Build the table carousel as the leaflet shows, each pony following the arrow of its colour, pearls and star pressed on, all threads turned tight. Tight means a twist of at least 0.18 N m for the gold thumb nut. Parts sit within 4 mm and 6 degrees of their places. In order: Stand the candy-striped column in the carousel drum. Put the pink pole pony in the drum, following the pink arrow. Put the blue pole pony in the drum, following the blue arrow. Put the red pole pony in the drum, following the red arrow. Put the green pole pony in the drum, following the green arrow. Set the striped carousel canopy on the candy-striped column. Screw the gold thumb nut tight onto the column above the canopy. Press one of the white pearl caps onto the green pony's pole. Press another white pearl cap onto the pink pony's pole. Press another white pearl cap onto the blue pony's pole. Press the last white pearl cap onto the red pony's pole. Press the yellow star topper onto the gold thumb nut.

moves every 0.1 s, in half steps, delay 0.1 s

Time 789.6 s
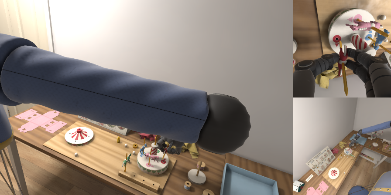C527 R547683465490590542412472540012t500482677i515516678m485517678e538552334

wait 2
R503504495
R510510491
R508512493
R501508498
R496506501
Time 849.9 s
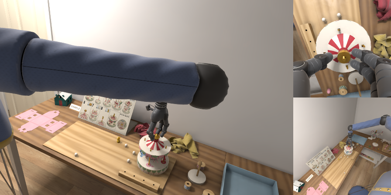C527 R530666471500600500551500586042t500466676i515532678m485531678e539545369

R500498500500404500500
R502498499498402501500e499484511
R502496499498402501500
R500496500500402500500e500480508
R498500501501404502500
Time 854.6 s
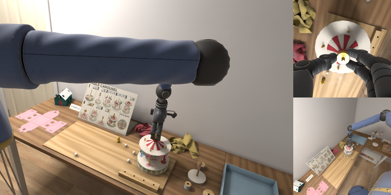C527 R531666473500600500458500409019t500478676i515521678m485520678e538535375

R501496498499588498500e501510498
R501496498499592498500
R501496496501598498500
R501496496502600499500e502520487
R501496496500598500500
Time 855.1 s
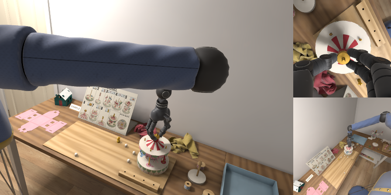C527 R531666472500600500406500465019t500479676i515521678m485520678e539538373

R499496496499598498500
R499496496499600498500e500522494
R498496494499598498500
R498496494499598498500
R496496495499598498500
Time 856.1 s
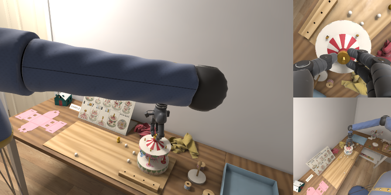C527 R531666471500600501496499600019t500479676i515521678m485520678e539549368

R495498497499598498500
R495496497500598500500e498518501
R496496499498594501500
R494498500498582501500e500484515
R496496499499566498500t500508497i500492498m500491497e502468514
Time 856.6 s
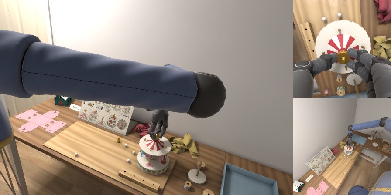C527 R530667472500600500575500567019t500479676i515521678m485520678e538551368

R495496497499540498500t500503499i500497499m500497499
R495496497500518500500t500499500i500501500m500501500
R497498497500506500500t500498500i500502500m500502500
Rt500497500i500503500m500503500
Rt500496500i500504500m500504500
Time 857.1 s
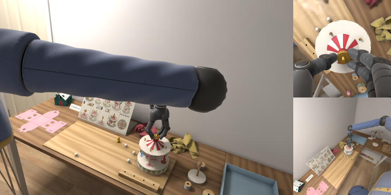C527 R530666472500600500589500545023t500477676i515523678m485522678e539549368

Rt500492500i500509500m500509500
R496496501t500493500i500509499
R496496501t500495500i500506499
Ri500501500
R498496499500488500500
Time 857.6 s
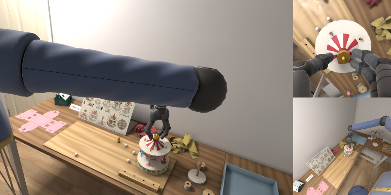C527 R530666471500600500589500545041t500468676i515533678m485531678e539549368

R498496499500464500500
R498496499500438500500e500488508
R498498499500416500500
R499496498500406500500t500499500
R501498496498402501500e500480508
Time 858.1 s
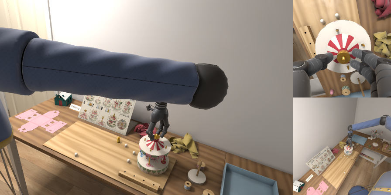C527 R530666471500600500564500577041t500468676i515532678m485531678e539546369

R502496499500402500500
R500496500500400500500
R499496498501400502500e500484508
R500496500501402502500
R502496499500402500500
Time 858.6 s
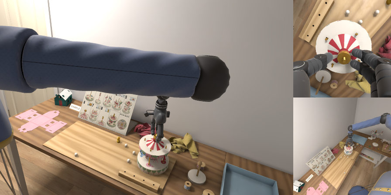C527 R531666471500600500469500595042t500467676i515532678m485531678e539540371

R501496502500402500500e501480516
R499496502500400500500
R499496502500400500500
R499496502500402500500e500480513
R499498502500400500500
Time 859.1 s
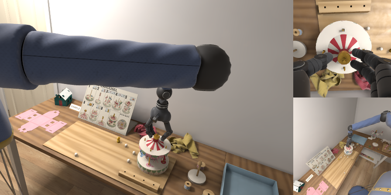C527 R532666472500600500410500543042t500467676i515532678m485531678e539535373

R497496505500400500500
R495498504500400500500e496478520
R497496503500398500500
R497494503500398500500
R494494502500398500500e495474518
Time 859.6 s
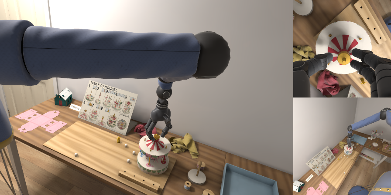C527 R532667473500600500411500454042t500467676i515532678m485531678e538529377

R494496502500396500500
R494496502500396500500
R492498500501398502500e494476521
R494498500501396502500e492472523
R496496499500398500500
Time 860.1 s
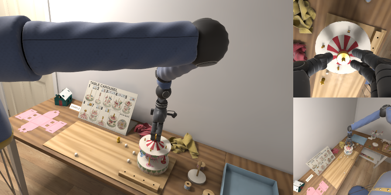C527 R531666473500600500495500400042t500467676i515532678m485531678e536519383

R493496498500398500500
R493496498500398500500
R494496495500408500500e498496507
R495496497500424500500i500499500m500499500e507528488
R495498497500452500500t500504500i500495500m500495500e510536478
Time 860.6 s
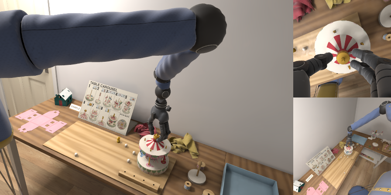C527 R530666473500600500570500428042t500467676i515532678m485531678e535514385

R498498499500480500500
Rt500504500i500495500m500495500
R497496503500500500500t500504500i500495500m500495500
R496496501t500504500i500495500m500495500
Rt500504500i500495500m500495500
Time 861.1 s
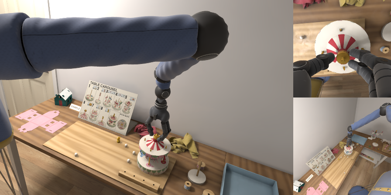C527 R530666473500600500584500445031t500472676i515526678m485525678e536518383

Rt500504500i500495500m500495500
Rt500504501i500501500m500500499
Rt500499501i500499500m500499500
Rt500505498i500495498m500495498
Rt500510496i500490497m500490497
Rt500514494i500488496m500488496
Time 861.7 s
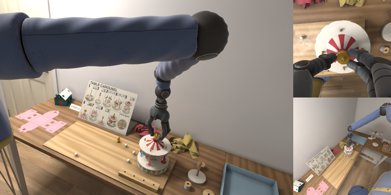C527 R530666473500600500584500445023t500476676i515522678m485522678e536518383

R496496501500514500500e507532483
R496496501500538500500t500513495i500488496e511550474
R498496501500566500500m500488496
R499496502500588500500
R499496502499598498500
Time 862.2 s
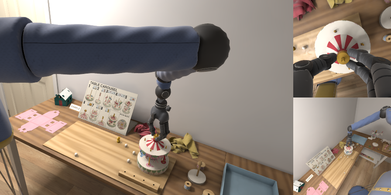C527 R530667473500600500553500415021t500477676i515521678m485521678e537527378

R501496502499602498500e503532491
R501496502502602499500
R502496499502602499500
R502496499499602498500e502526493
R502496499499600498500
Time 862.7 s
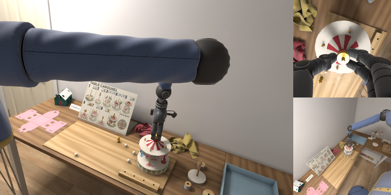C527 R531667473500600500472500404021t500477676i515521678m485521678e538533375

R502496499499594498500
R501496498499590498500
R501496498501592498500e501504496
R501496498501598498500
R501496496500602500500
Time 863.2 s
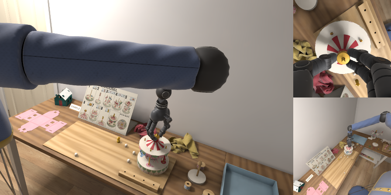C527 R531667472500600500405500468021t500477676i515521678m485521678e539538373

R501496496500600500500e501526489
R501496496499598498500
R499496496499598498500e500518494
R498496494499598498500
R498496494499598498500
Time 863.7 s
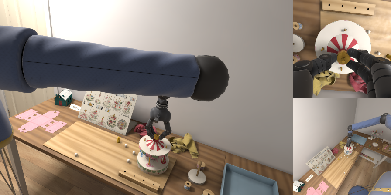C527 R531667472500600500417500555021t500478676i515521678m485521678e539543370

R498496494499598498500
R496496495499598498500e499520496
R496496495499598498500
R494498495499598498500
R494496495500598500500e499520496
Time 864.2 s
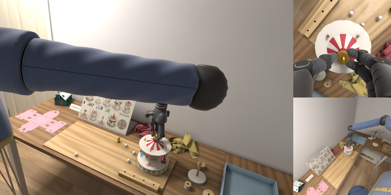C527 R531667471500600501483499598021t500478676i515521678m485521678e539548368

R495496497500598500500
R495498497498598499500
R493496498498598499500e498516501
R493496498500592500500e500500506
R493498498500578500500e502476512
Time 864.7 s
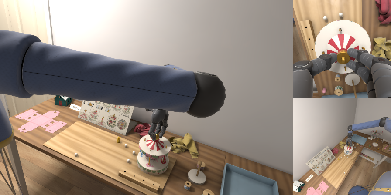C527 R530667472500600500566500575021t500478676i515521678m485521678e538552368

R495496497500556500500t500508497i500493498m500493498e502474512
R495496497500534500500t500501500i500499500m500499500
R495496497498516501500t500499500i500501500m500501500
Rt500498500i500502500m500502500
Rt500496500i500503500m500503500
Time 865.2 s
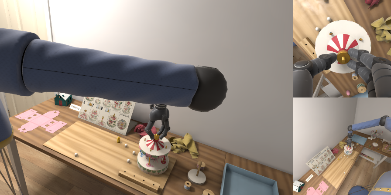C527 R530666472500600500589500546024t500476676i515523678m485523678e539548369

Rt500494500i500506500m500506500
Rt500493500i500508499m500508499
Rm500506500
Rt500497500i500503500
R498498501500498500500
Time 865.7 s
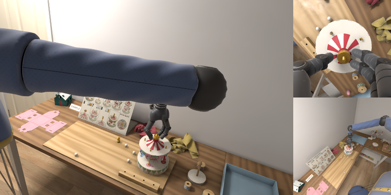C527 R530667471500600500589500546040t500468676i515532678m485531678e539548369

R498498499502478499500
R498496499502454499500
R499496496500428500500e501488502
R499496498500412500500
R499496498500404500500e501480510
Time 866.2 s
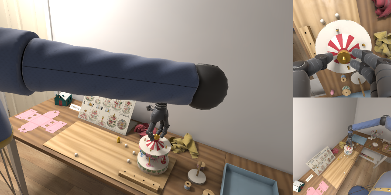C527 R530667471500600500564500577041t500468676i515532678m485531678e539547369

R499498498500400500500
R502496499500400500500
R502496499500402500500e500482506
R500496500500402500500
R500496500498402501500
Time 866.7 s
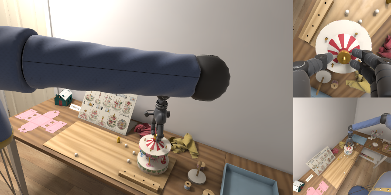C527 R531667471500600500479500598041t500468676i515532678m485531678e539542370

R501496502500400500500e500482513
R501496502500402500500
R498496501500402500500e500476513
R499496504500402500500
R499496502500402500500
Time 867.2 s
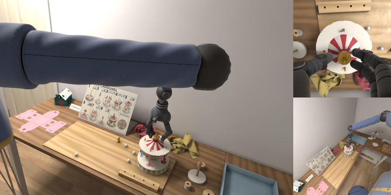C527 R532667471500600500410500544041t500468676i515532678m485531678e539536373

R497498503500402500500e498482513
R497496503500400500500
R497496503500398500500e496476520
R497496503500396500500
R494496502500396500500
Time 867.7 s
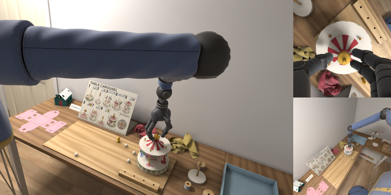C527 R532667473500600500415500447041t500468676i515532678m485531678e538527377

R494498502500396500500e495478518
R494496502500398500500
R494496502500398500500e492470523
R492496500500398500500
R494494500500398500500
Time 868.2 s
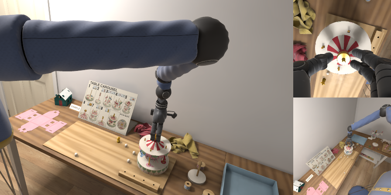C527 R531667473500600500494500400041t500468676i515532678m485531678e536519382

R493496498498398501500
R494496500500396500500e490470524
R493498498501400502500
R495496497501416502500e503508495
R495496497500436500500t500503500i500496500m500496500e511542480
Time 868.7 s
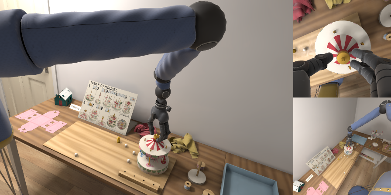C527 R530667473500600500574500432041t500467676i515532678m485531678e535514385

R499498496500464500500t500504500i500495500m500495500e509540483
R499498498500488500500t500504500i500495500m500495500
Rt500504500i500495500m500495500
R494496502t500504500i500495500m500495500
Rt500504500i500495500m500495500
